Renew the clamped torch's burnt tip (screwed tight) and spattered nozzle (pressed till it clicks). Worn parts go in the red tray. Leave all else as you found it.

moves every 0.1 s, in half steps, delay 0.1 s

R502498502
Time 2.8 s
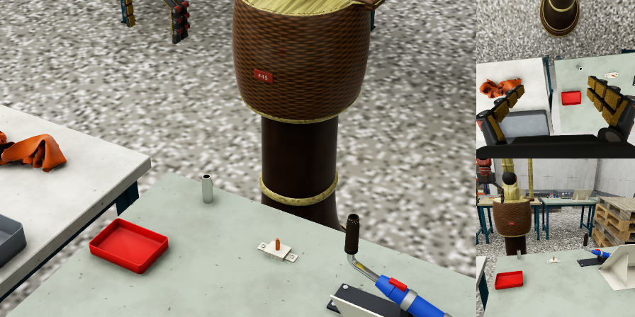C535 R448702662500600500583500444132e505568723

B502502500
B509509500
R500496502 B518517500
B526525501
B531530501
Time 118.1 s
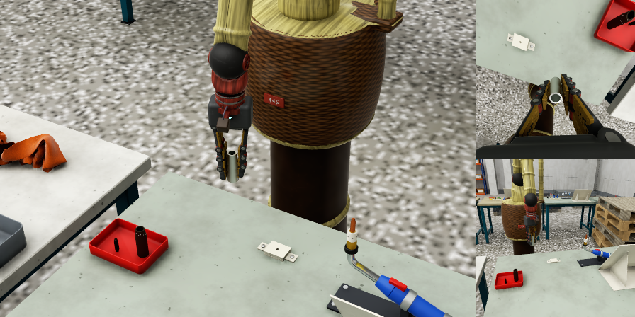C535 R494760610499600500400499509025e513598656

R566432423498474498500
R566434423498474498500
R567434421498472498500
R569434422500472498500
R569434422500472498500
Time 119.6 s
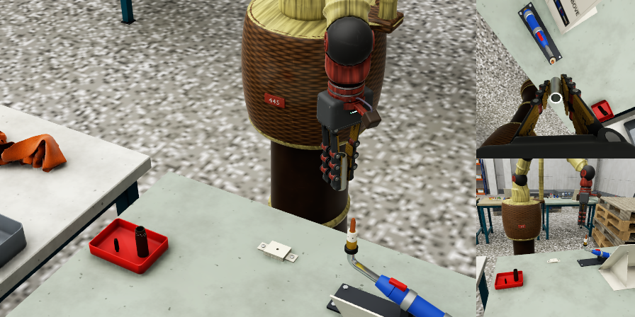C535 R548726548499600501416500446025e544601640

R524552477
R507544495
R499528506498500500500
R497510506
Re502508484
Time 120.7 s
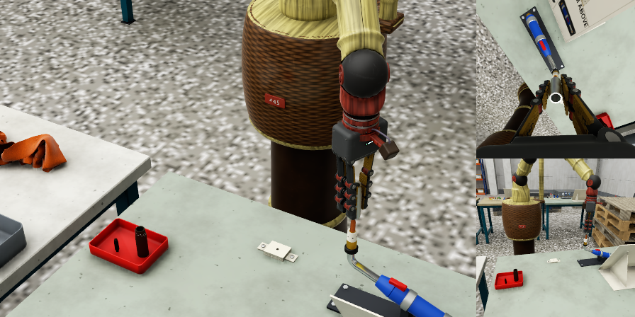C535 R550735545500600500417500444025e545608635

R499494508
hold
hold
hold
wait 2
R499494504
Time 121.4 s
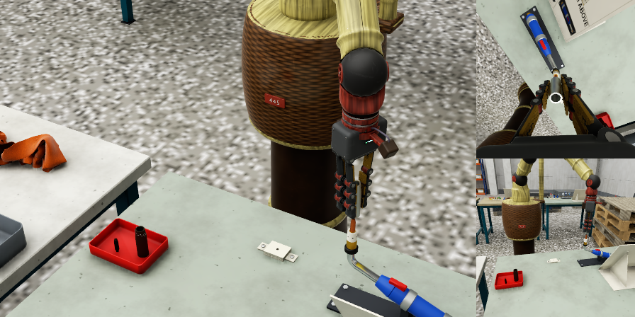C535 R550734546500600500417500444025e545607635

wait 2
R501508504495500503500
R505520505493500509500
R507532505492500511500
R508532501495500509500
R504528503497500506500
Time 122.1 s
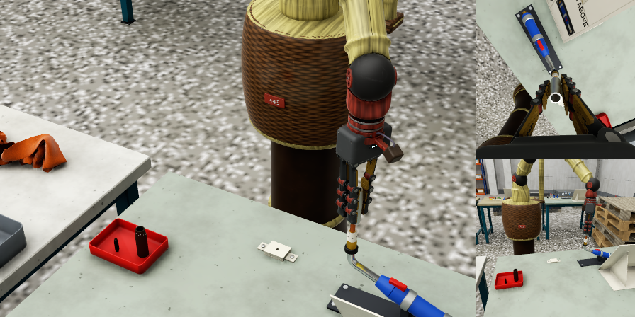C535 R551740546494600496417493445025e548609634

R499520504
R498510502
R497506504
R498502502
R498498502
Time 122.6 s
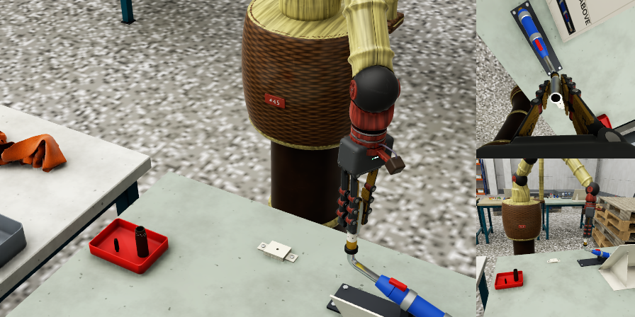C535 R551745546493600496417492445025e548611633

R496496501
R494496501
R498498502
R501500504
R501504504501500496500
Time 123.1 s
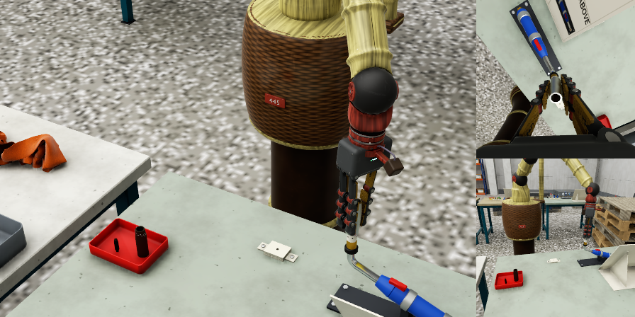C535 R551745545493600496417492445025e548612633

R499506504505500493500
R497502504505500493500
hold
hold
hold
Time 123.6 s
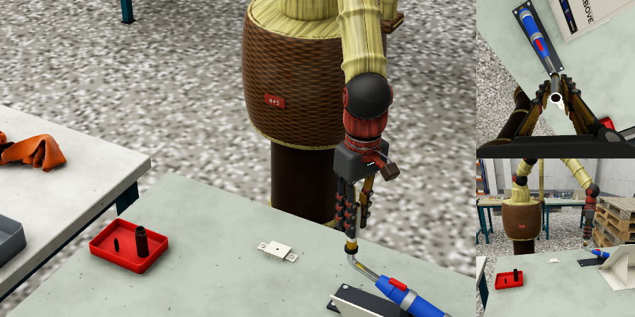C535 R551747545497600499417497444025e547613632

hold
hold
R498496502
R498498500
hold
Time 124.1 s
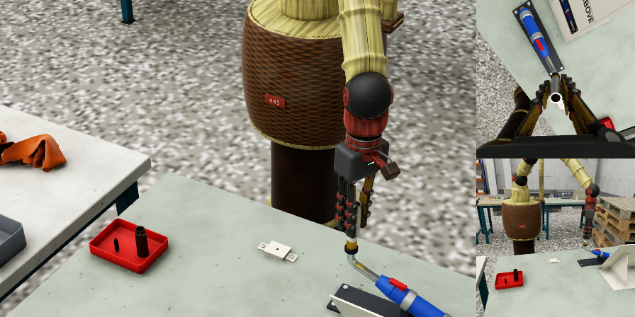C535 R551747545497600498417496444025e547614631

hold
R501494504
hold
hold
hold
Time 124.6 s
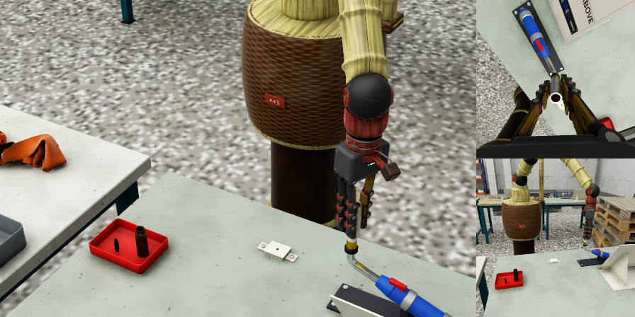C535 R551747545497600498417496444025e547614631

hold
R497502504501500496500
R496510501503500492500
R497520504
R498524502
R499526504
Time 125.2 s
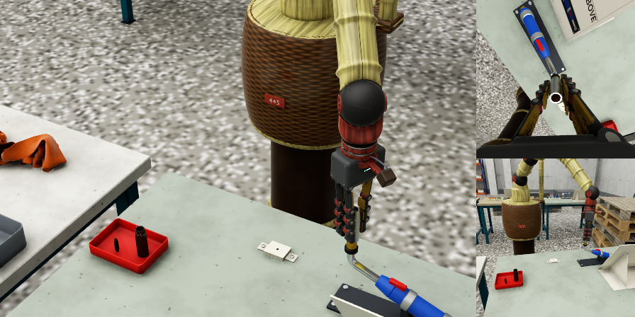C535 R550751545500600501417500444025e546617629

R500524502
R500524502
R500524502
R500524502
hold
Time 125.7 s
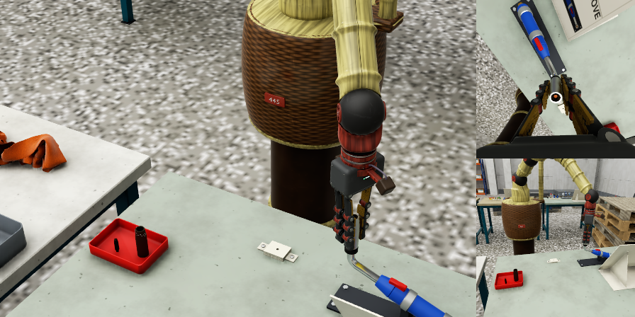C535 R550755545500600500417500444025e546620628

hold
R500502502
R500492502
R500490502
hold
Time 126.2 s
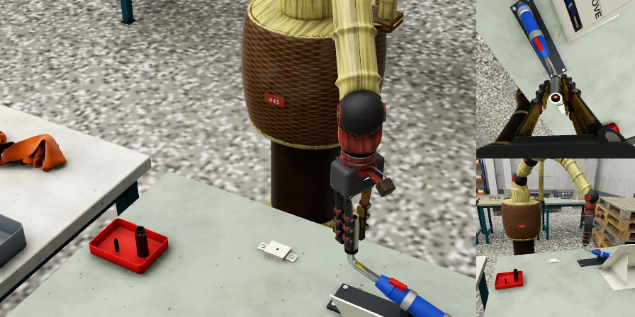C535 R550755545500600501417500444025e546620628

hold
R500490502498500500535
hold
hold
hold
hold
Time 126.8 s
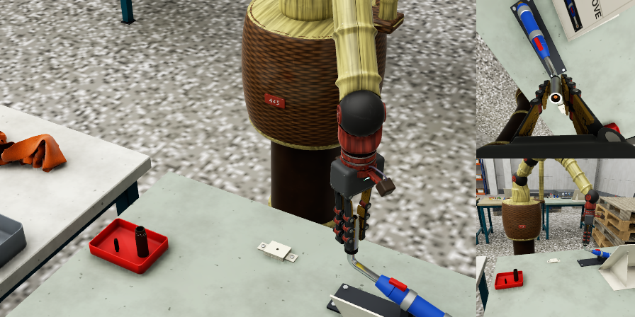C535 R550754545500600500417500444030e546618628

hold
hold
hold
hold
hold
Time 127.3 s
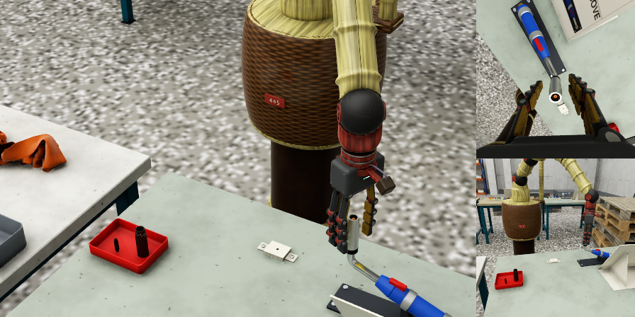C535 R550754545500600500417500444060e546619628

R499484504
R499466504
R499440504
R499416506
R497398510
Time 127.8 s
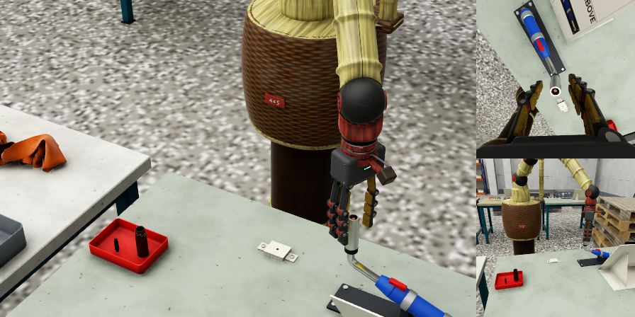C535 R550744545500600500417500444060e545612632

R492390515
R481398530
R471414544
R468434550
R473454542
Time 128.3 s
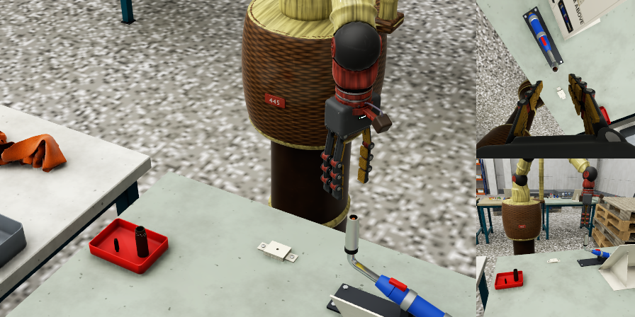C535 R546722552500600499417500444060e543597643

R484472528
hold
hold
hold
hold
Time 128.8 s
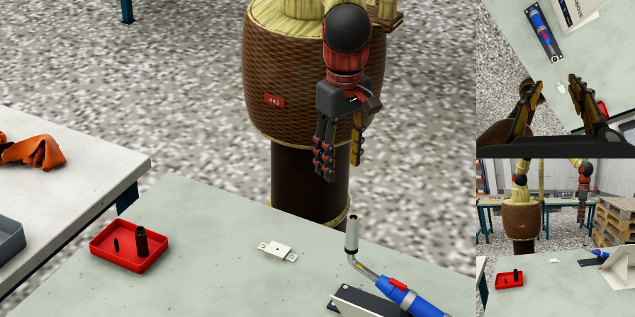C535 R544719555500600500417500444060e542594646

hold
hold
R497494506
R497494506
R499496506
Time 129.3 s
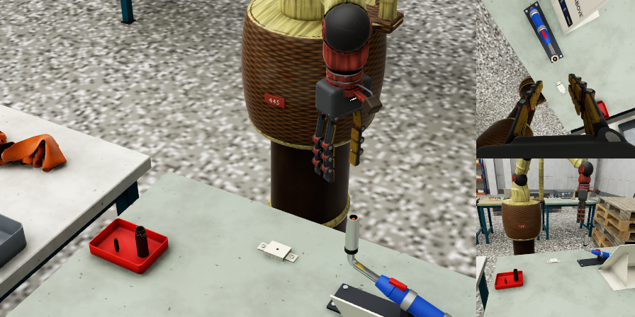C535 R543718555500600500417500444060e542594646

hold
hold
hold
hold
hold
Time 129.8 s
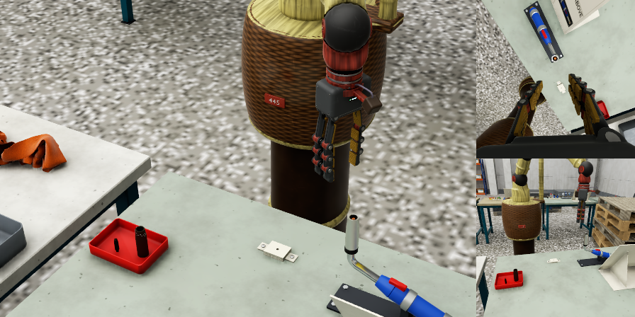C535 R543719556500600500417500444060e542594646

hold
hold
hold
hold
hold
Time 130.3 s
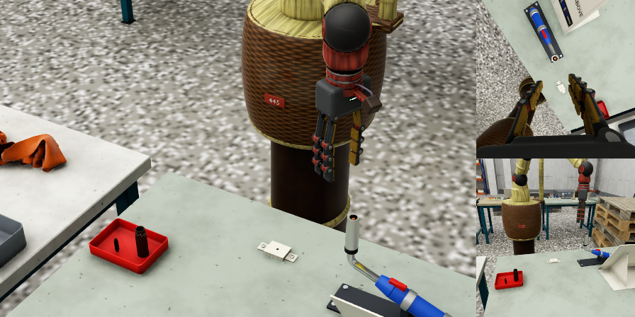C535 R543719556500600500417500444060e542594646

done
